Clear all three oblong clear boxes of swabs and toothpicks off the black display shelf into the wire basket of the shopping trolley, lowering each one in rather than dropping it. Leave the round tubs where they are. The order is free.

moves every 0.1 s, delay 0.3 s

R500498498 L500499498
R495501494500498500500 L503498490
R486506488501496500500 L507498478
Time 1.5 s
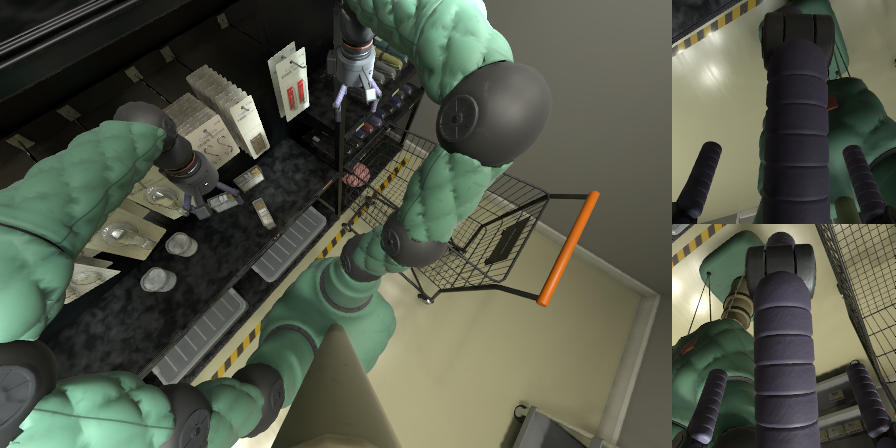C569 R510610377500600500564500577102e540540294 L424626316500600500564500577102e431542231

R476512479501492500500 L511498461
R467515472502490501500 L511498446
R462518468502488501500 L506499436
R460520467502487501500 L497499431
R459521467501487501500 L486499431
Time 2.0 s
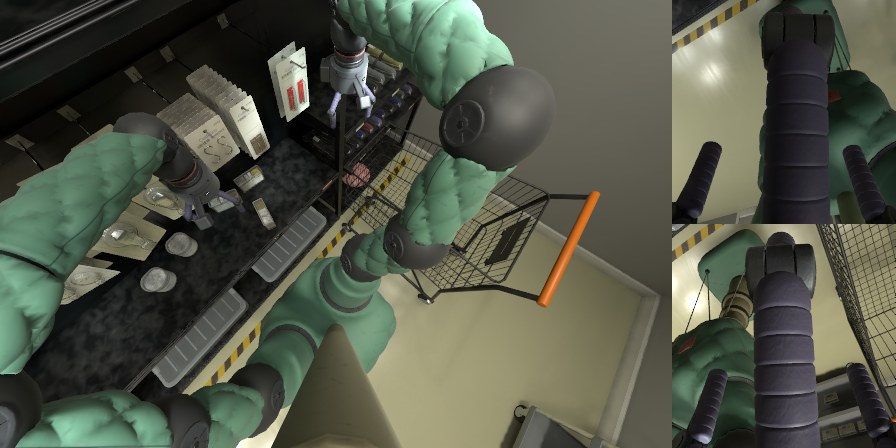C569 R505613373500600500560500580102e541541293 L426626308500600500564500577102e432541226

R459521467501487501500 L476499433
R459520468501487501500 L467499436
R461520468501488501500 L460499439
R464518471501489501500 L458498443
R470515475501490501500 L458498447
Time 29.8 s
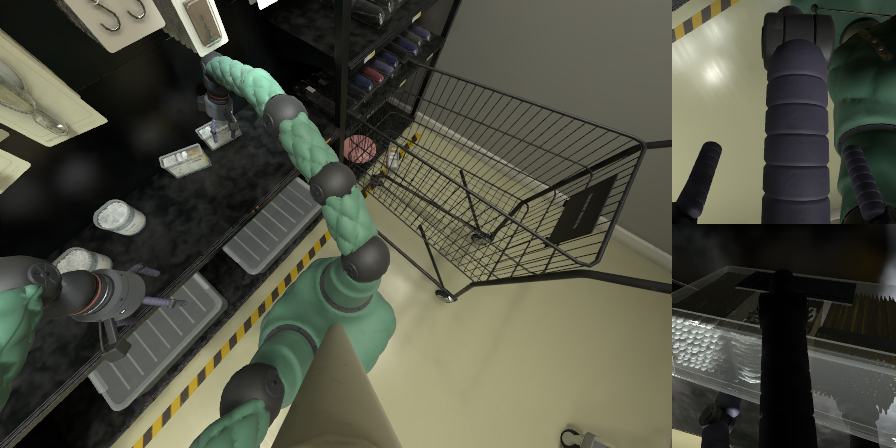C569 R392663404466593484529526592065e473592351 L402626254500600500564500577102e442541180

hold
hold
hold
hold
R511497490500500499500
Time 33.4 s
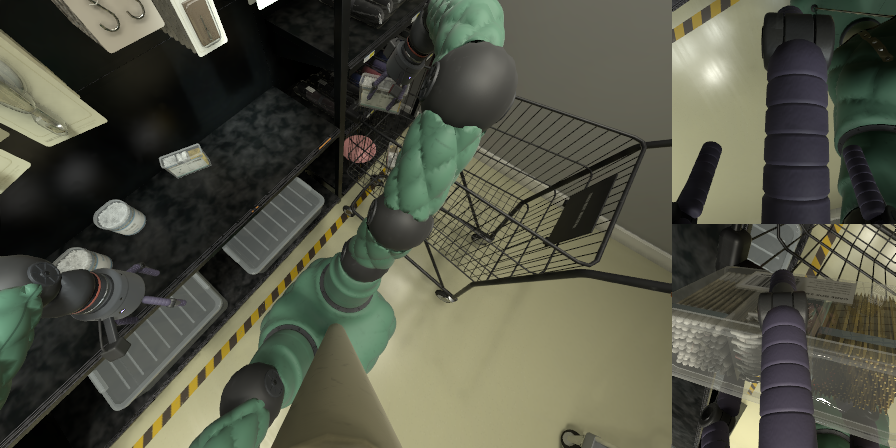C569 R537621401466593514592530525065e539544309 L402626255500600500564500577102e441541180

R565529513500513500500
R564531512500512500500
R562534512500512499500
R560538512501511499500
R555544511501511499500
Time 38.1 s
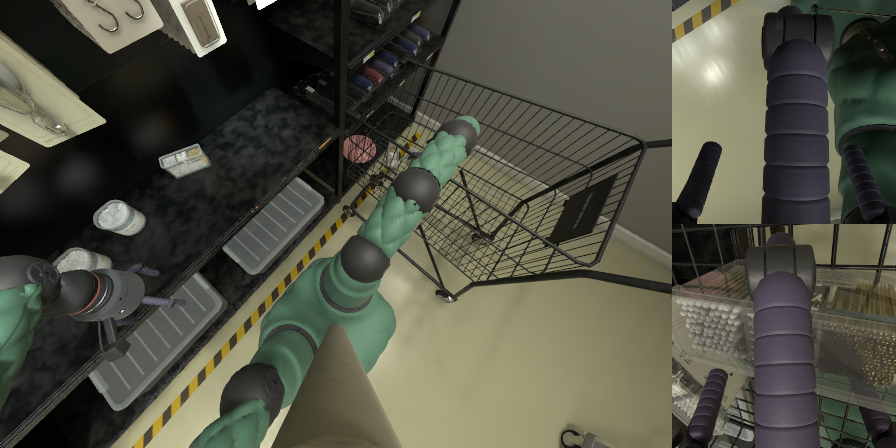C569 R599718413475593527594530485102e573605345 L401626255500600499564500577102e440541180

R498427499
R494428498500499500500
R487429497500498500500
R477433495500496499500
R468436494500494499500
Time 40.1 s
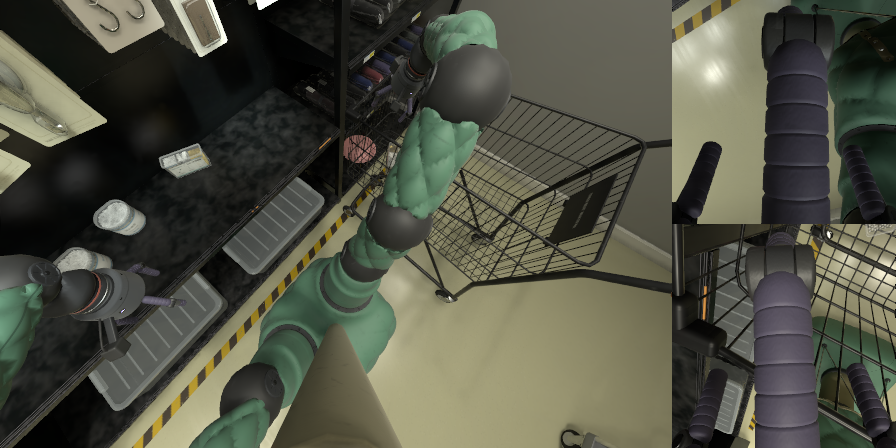C569 R541632404477595521597519517102e539545310 L402626255500600499564500577102e440541180

R437487470500489497500
R438495466500489497500
R439501463500489497500
R441507461500489498500
R443511459499489498500
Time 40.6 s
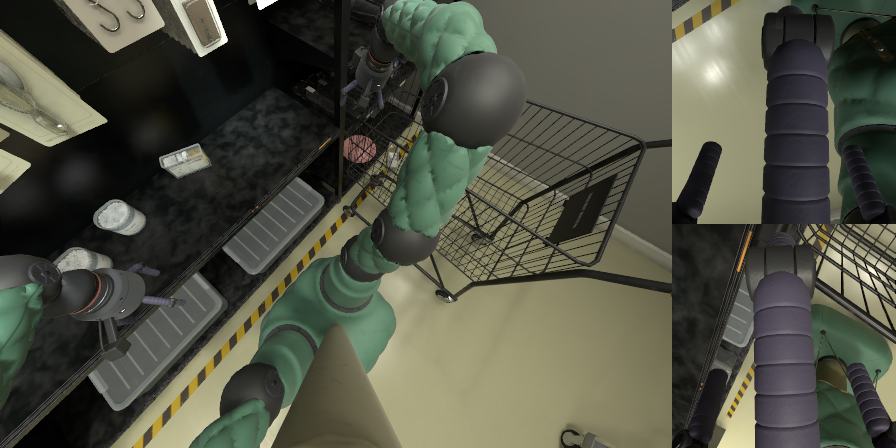C568 R515622396480596518594514531102e538542300 L402626255500600499564500577102e441541181

R444514458499490497500
R445516457499490497500
R445517457500490497500
R446517456499490497500
R446517457499490497500
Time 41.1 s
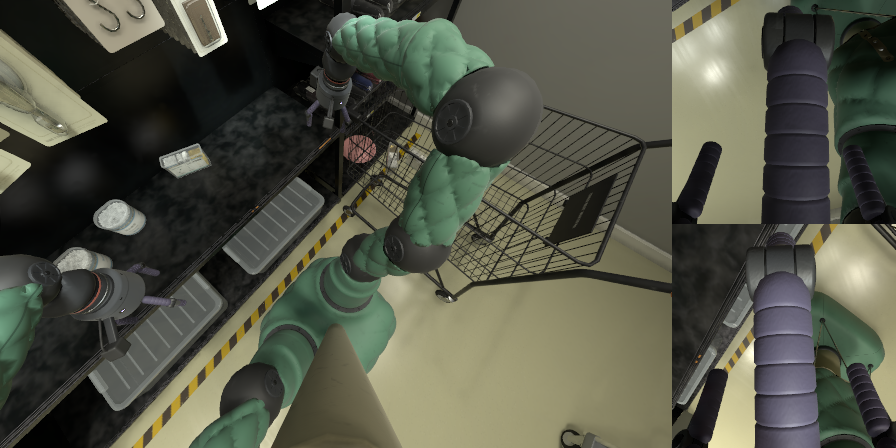C568 R491625380482597515589509545102e540542296 L402626255500600499564500577102e441541181

R445517457499489497500
R444517459499489497500
R443517460499490498500
R441517465500490498500
R439517469500490498500
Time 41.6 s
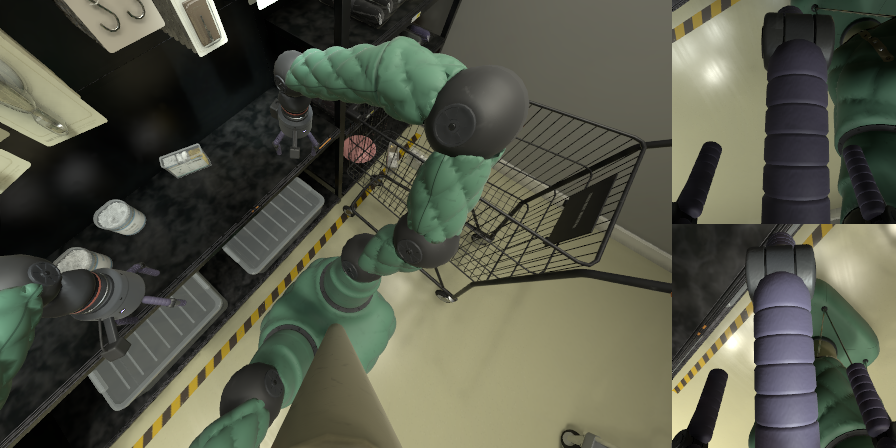C568 R468632363486598512582505557102e538544300 L402626255500600500564500577102e441541181

R436517476500490498500
R433516483500490498500
R431515492500491498500
R431514499501491499500
R431513507501492499500
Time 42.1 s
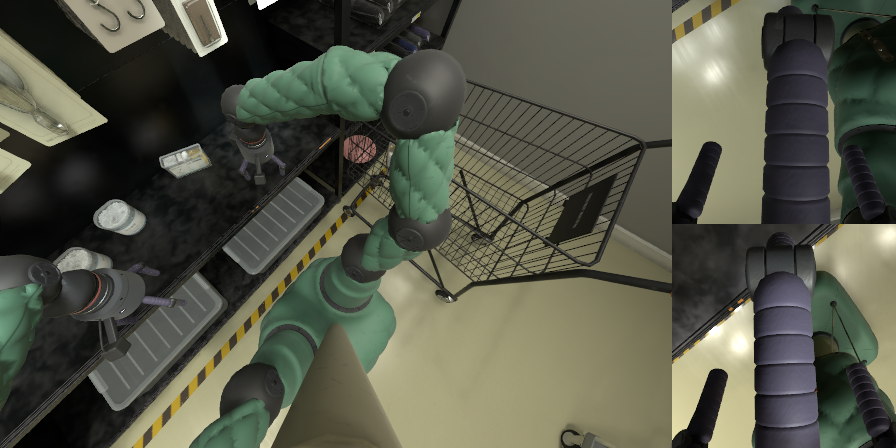C568 R443640349489599511573501569102e524546309 L402626255500600500564500577102e441541181

R432512514502492500500
R433511521502493500500
R434510525502493501500
R438509527502494501500
R443508526502495501500
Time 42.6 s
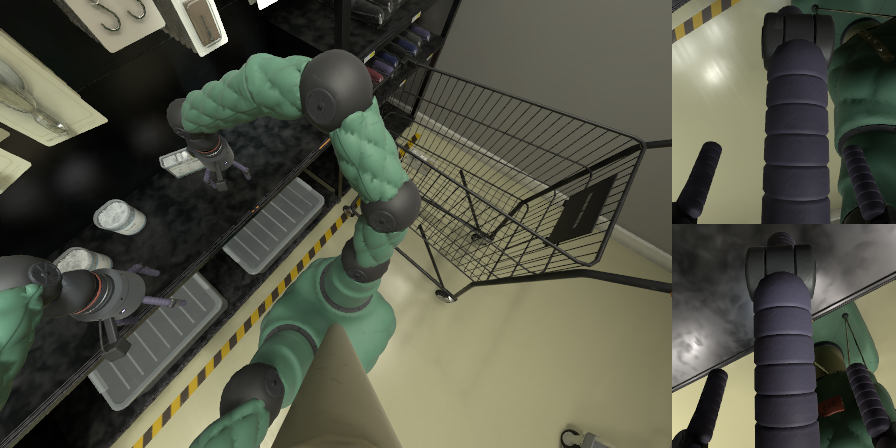C568 R415646348491599510563498577102e497552318 L402626255500600500564500577102e441541180

R452507523502496501500
R462505519501496501500
R476503513
hold
hold
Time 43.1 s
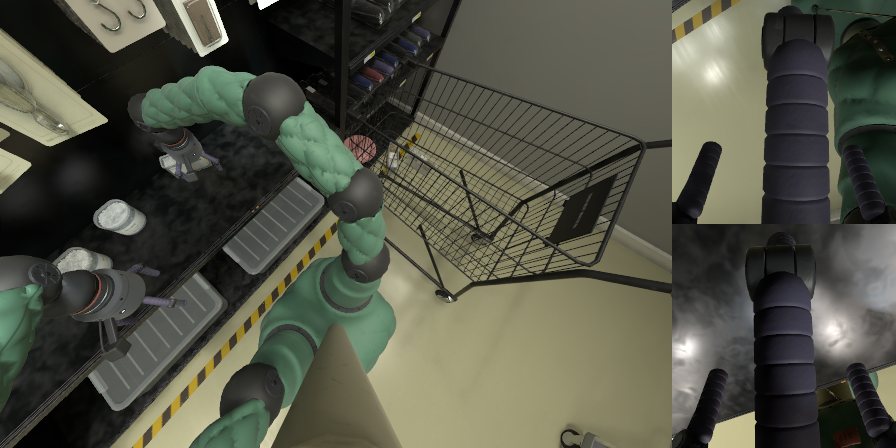C569 R390650358490599512557496582102e475563323 L402626255500600500564500577102e441541180

hold
hold
hold
hold
hold
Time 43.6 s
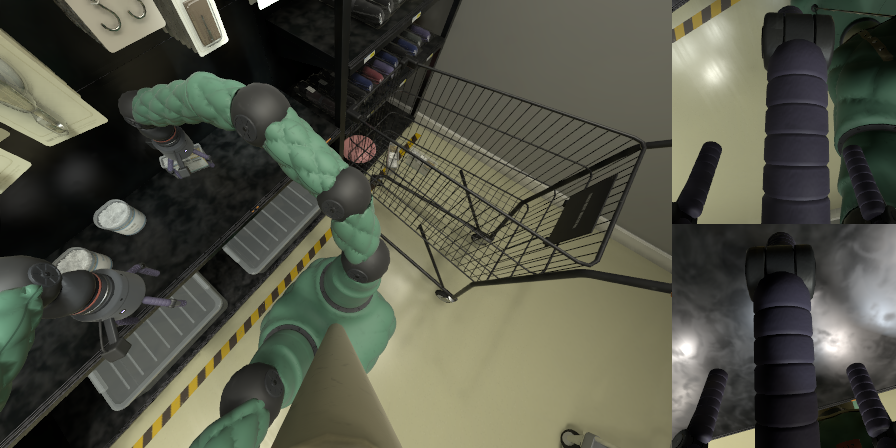C568 R383651361489599512555496584102e469568325 L402626255500600500564500577102e441541180

hold
R501499501
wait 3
R491501507500500499500
R480505514499500498500
R468509521498500497500
R463511524498500496500
R464513524498500497500
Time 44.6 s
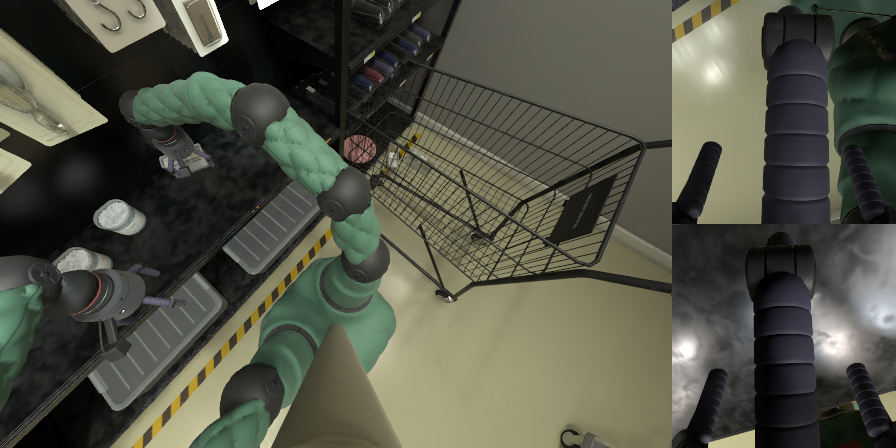C568 R383651362489599512555496584102e469568325 L402626255500600500564500577102e441541180

R468517522498500497500
R474523517
R484528511e472554501
R492530506e485539500
R498527503500500500500e494524501
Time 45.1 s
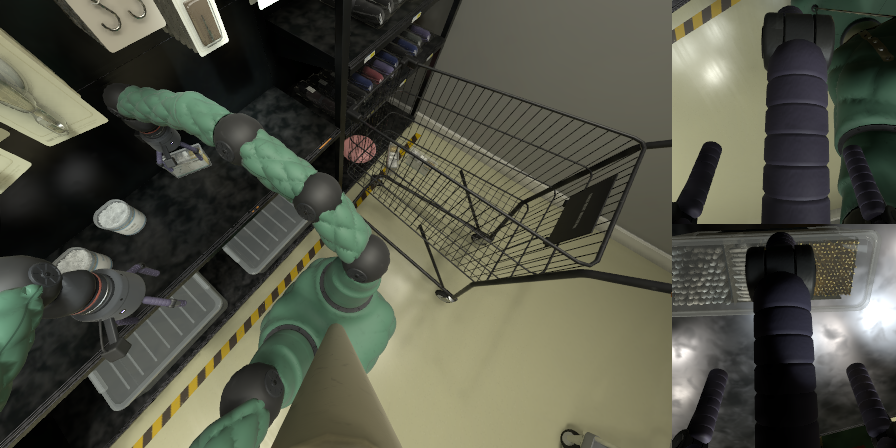C569 R369656372494599509555496584102e451588328 L402626255500600500564500577102e442541180

R500521501
R500512500
hold
hold
R502498499501500500460
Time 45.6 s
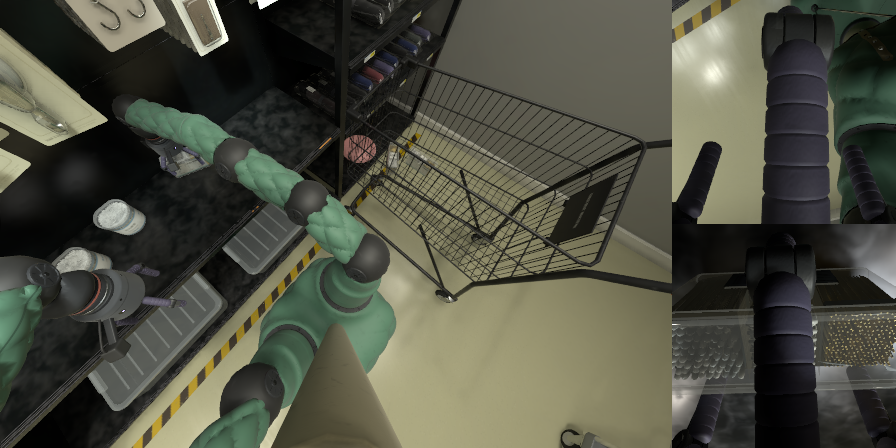C569 R364668375496600508555496584102e444603329 L402626255500600500564500577102e442541180

R502498499500500500460
R502498499500500500460
hold
R501499500
R501499500500500500462
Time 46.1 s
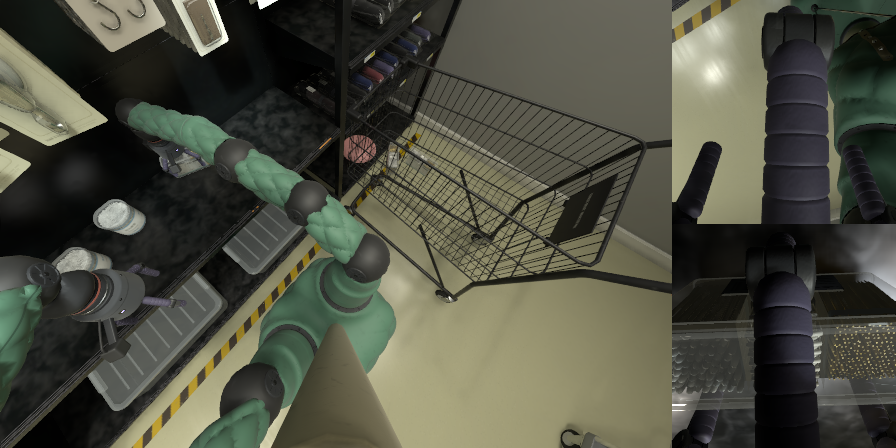C569 R364669375496600508555496584102e444603329 L402626255500600500564500577102e442541180

hold
hold
R502496499
R502491499
R503484498500500500490
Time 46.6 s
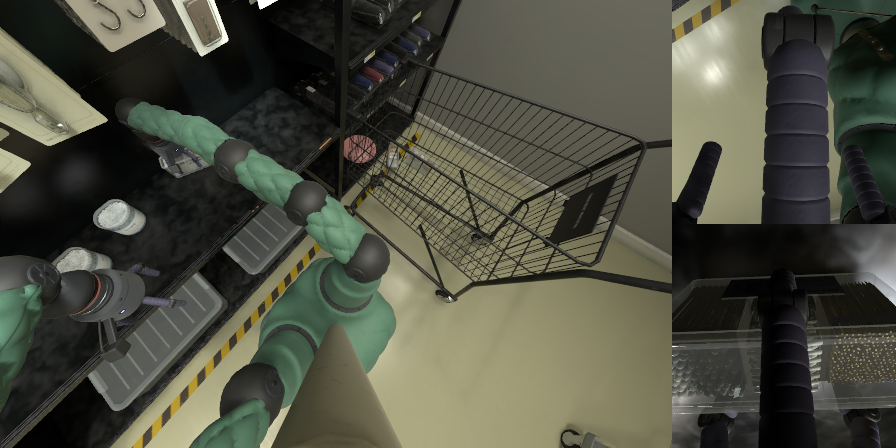C569 R364669375496600508555496584066e444604329 L402626255500600500564500577102e442541180

R508478495
R513477492
R518480489500500499500
R519484489
hold
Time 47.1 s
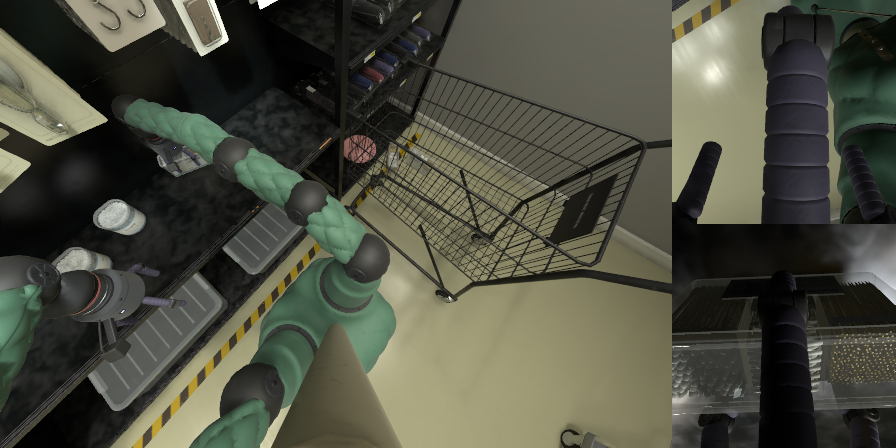C569 R365666374496600508555496584065e445601328 L402626255500600500564500577102e442541180

R508495496
hold
hold
R501497500
hold
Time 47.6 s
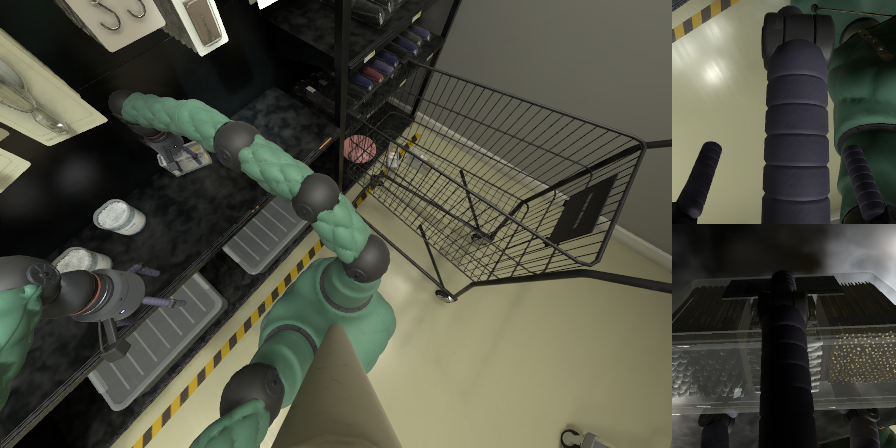C568 R370660371497600508554495584065e450590328 L402626255500600500564500577102e442541180

hold
R512499493
R525500485
R541501477499501500500
R552501473
R561500474499502499500
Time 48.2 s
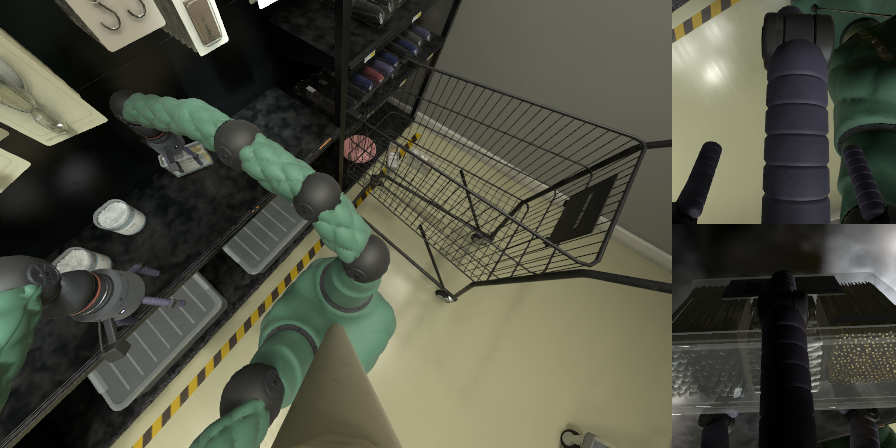C569 R372661370497600508555495584065e452589328 L402626255500600500564500577102e442541180

R566498478499502499500
R570494485499504499500
R571491492498505499500
R571487499498506498500
R571485504498507498500
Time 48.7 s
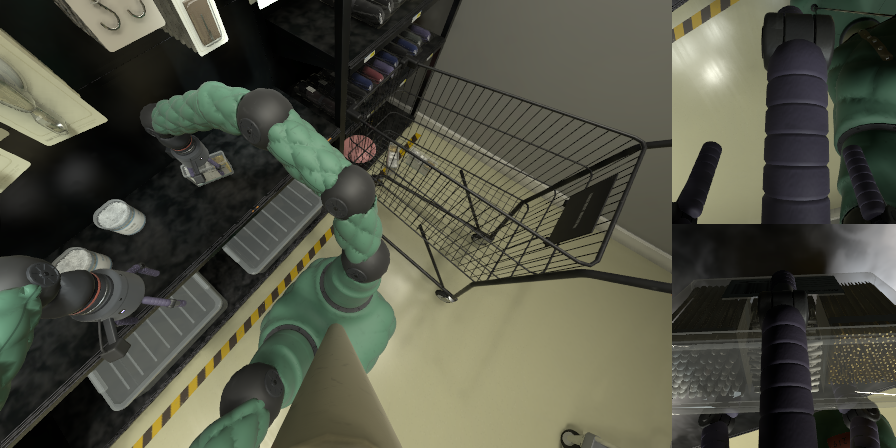C568 R394661360497600507556496583065e470571326 L402626255501600500564500577102e441541180

R571483507499507498500
R571482509499507498500
R570481509499508499500
R569480510499509499500
R569478510499509499500
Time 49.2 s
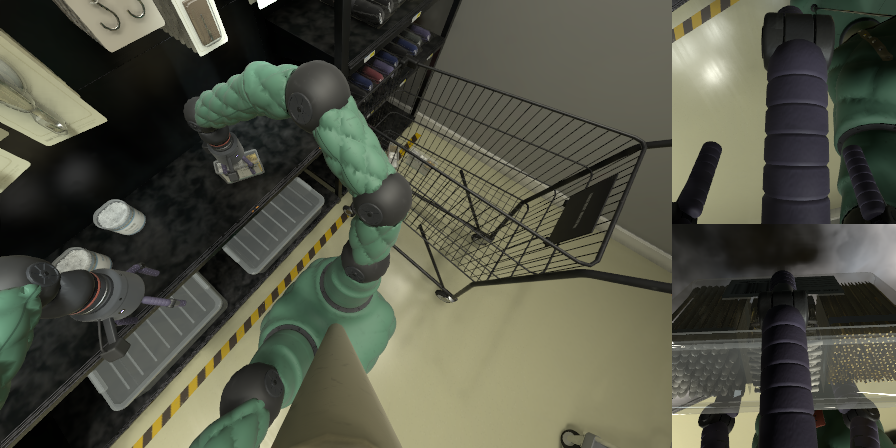C569 R423656360499600506563496577065e493559324 L402626255501600500564500577102e441541180

R568477511499510499500
R568475511499510499500
R567474512500511499500
R567472512500511499500
R566470512500512499500
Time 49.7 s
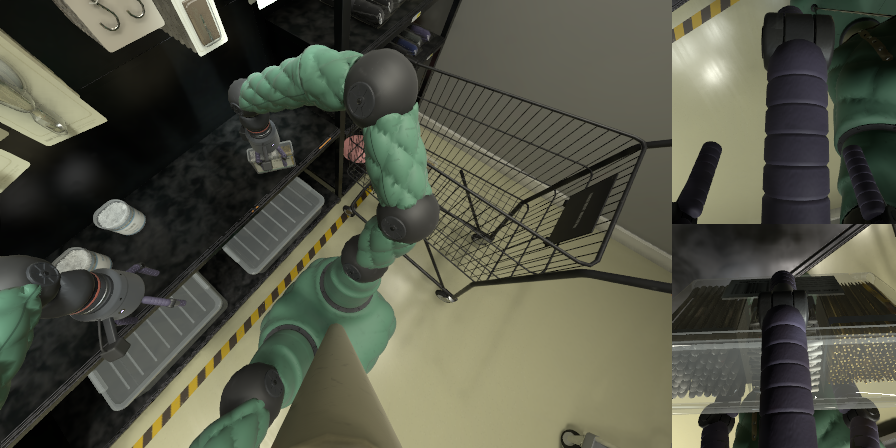C569 R451649364500600504573497569065e515551318 L402626255500600500564500577102e441541180

R566468512500513500500
R565468512500513500500
R565467513500514500500
R565467512500514500500
R565466513500514500500
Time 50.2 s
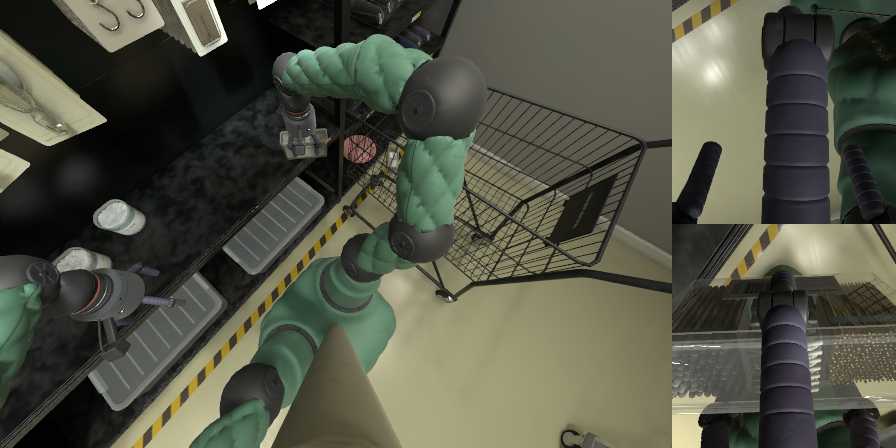C569 R479638369500600504583498556065e532546307 L402626255500600500564500577102e441541180

R565466512501514500500
R565466513501513499500
R565467512501514499500
R566471512500514500500
R568475512500515500500
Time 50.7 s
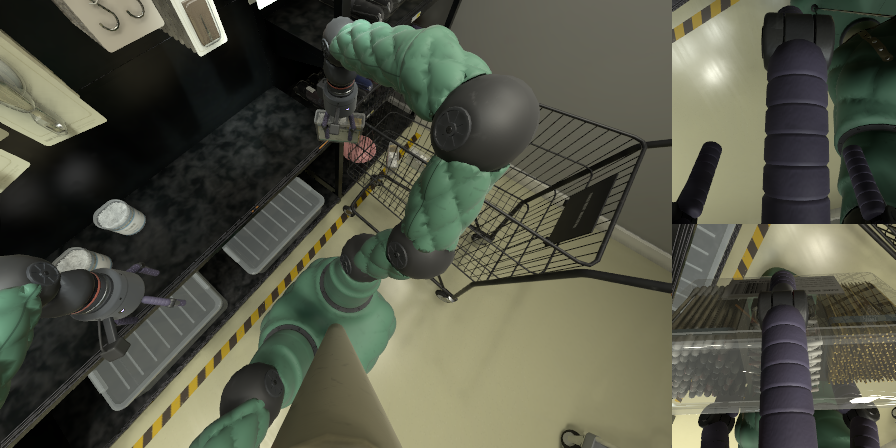C568 R505626374500600504592499538065e540543295 L402626255500600500564500577102e441541180

R570482510500515500500
R572489509500516500500
R572498507500517500500
R572506506500517500500
R570514505500517499500
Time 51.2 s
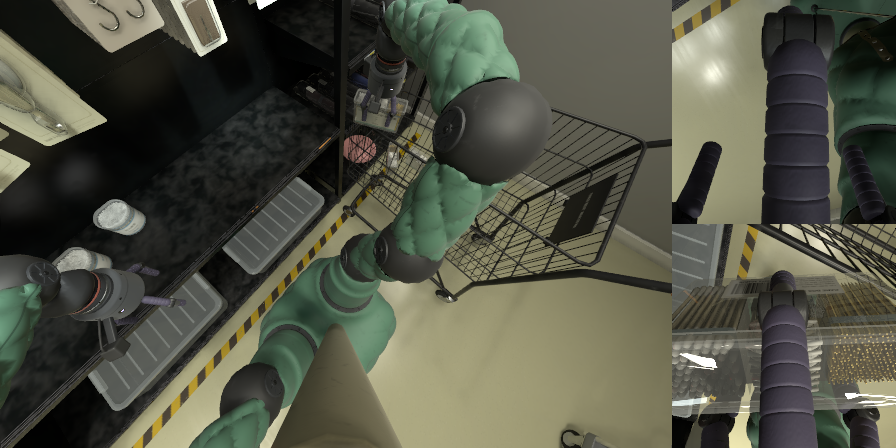C568 R532616378500600504598499518065e538541290 L402626255500600500564500577102e441541180

R569521503500517499500
R567527502500518499500
R565533501500517500500
R562537500501517500500
R559541500501516500500
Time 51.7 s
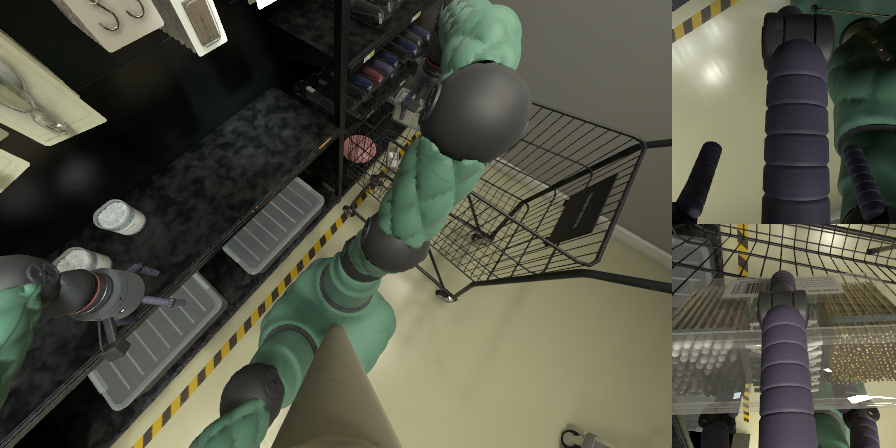C568 R561621380500600504600500494065e536541295 L402626255500600500564500577102e441541180

R555545500500515499500
R551550500500513500500
R545556500500512500500
R539559500501510500500
R532562499501508499500
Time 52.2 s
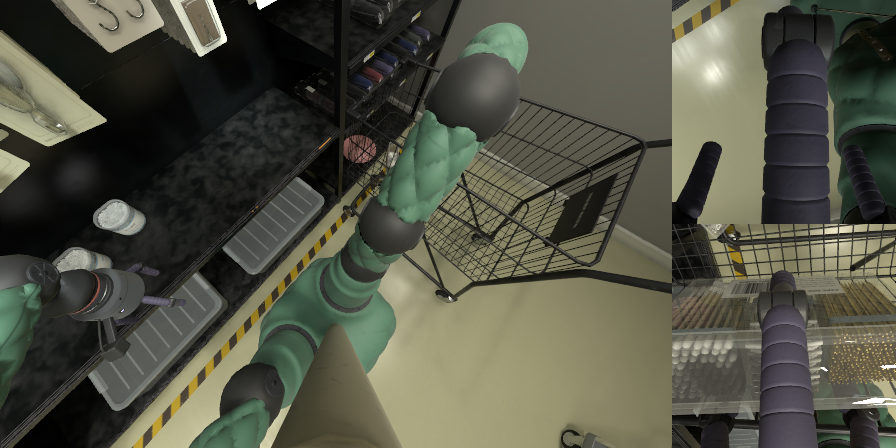C568 R585638380500600504596501471065e541546307 L402626255500600500564500577102e440541180

R525565499500506499500
R518568500500505499500
R512570500
R507570500
R504570500
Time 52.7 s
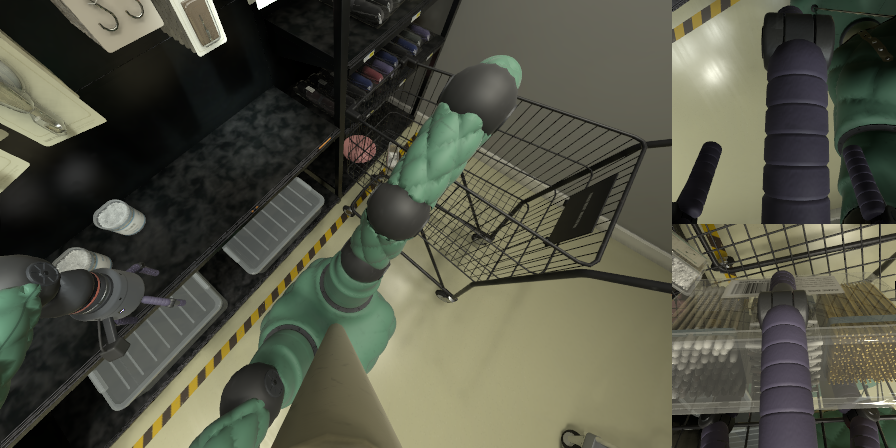C569 R599664380501600503591501459065e551556319 L402626255500600500564500577102e440541180

R502570500
R501570500
R501566500
R500560499
R500549500
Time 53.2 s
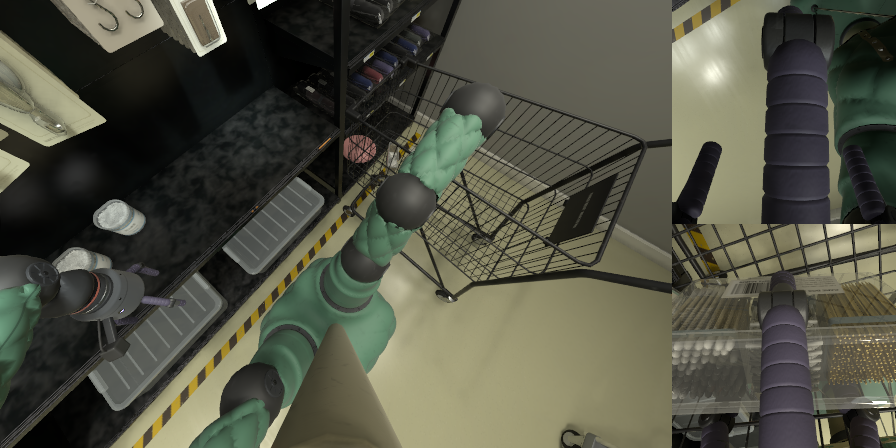C569 R601694380501600503590501457065e560570329 L402626255500600500564500577102e440541180

R500540499
R500531500
R500527499
R500522499
R500517499
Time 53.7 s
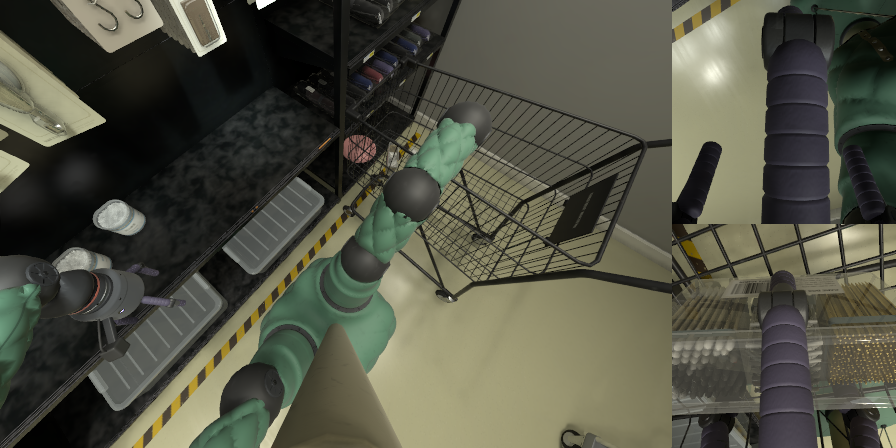C569 R601717380501600503590500457065e566586336 L401626255500600500564500577102e440541180

R500510499
hold
hold
hold
R499501499500500501535
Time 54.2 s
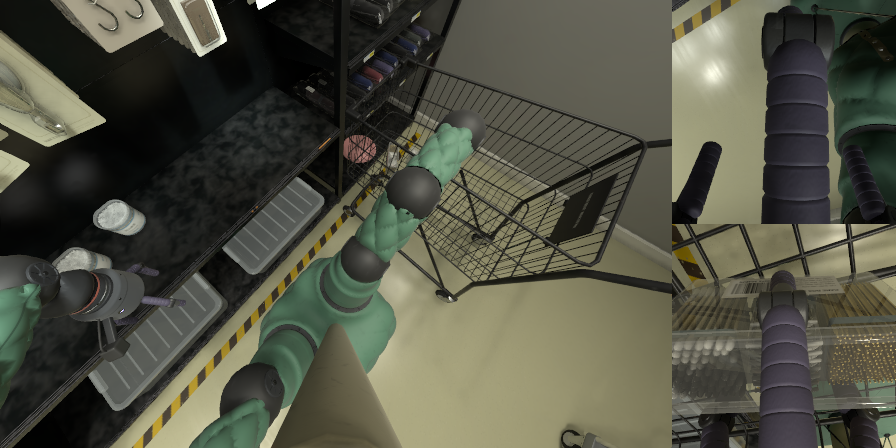C569 R601725380502600503590500457065e568593338 L401626255500600500564500577102e440541180

hold
hold
hold
hold
hold
R500498499
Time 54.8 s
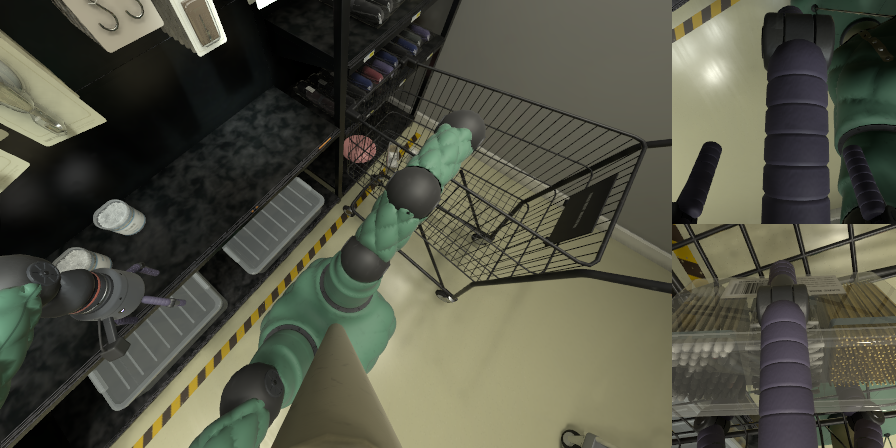C569 R601725380501600503590500457079e568593339 L402626255500600499564500577102e440541180

hold
R500496499
R501485499
R501470499
R501455500
R501446501
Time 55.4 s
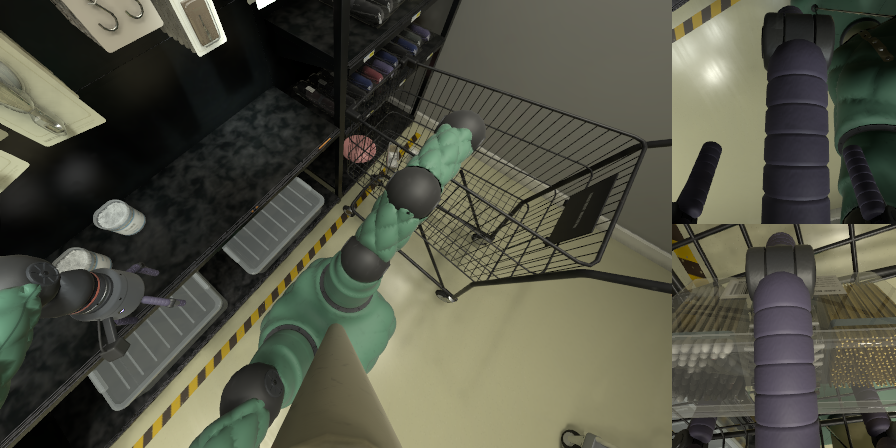C569 R601725380501600503590501457102e568593339 L401626255500600500564500577102e440541180

R501441501
R502438502
R503435503
R504433503
R505430505
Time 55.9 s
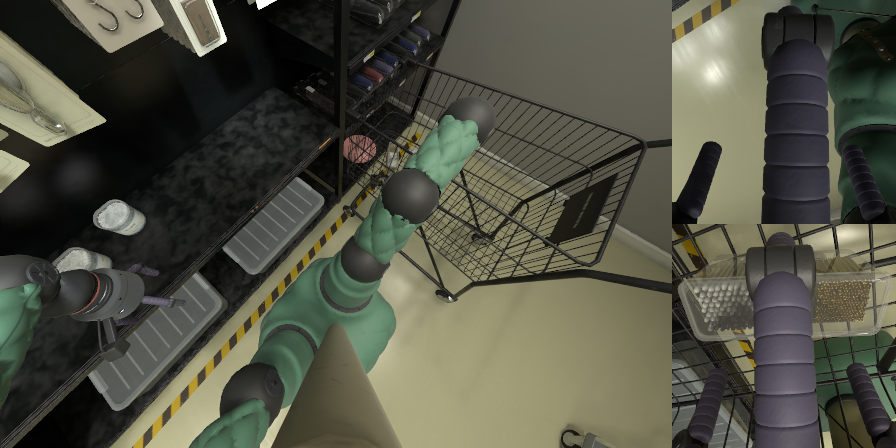C569 R601706381501600504590501457102e564581334 L401626255500600499564500577102e440541180

R505429505
R505428505
R505428505
R505428505
R506428505
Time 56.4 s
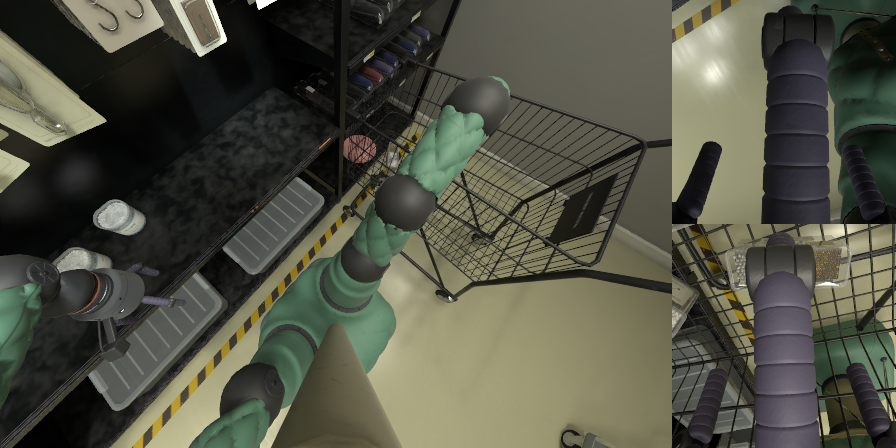C569 R603678383501600504590501457102e558567327 L402626255500600499564500577102e440541180

R505427505
R505428505
R505431505
R505437505
R504446504
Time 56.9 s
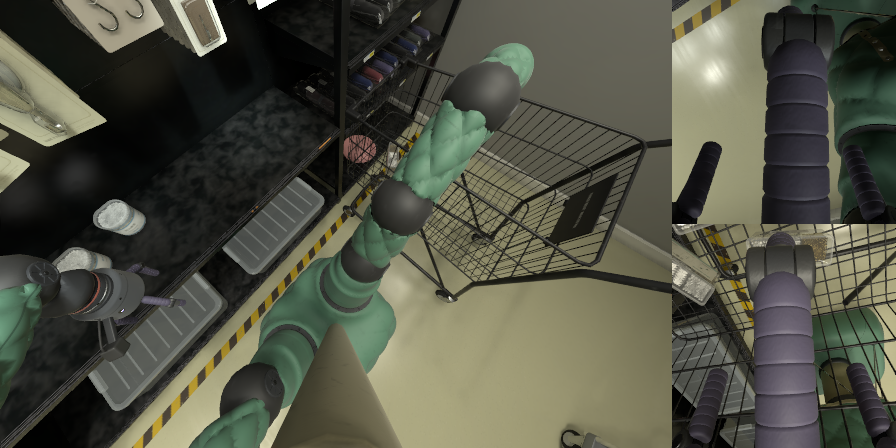C569 R605649385501600504590501457102e553557321 L402626255500600499564500577102e440541180

R503457502
R502472501
hold
hold
hold
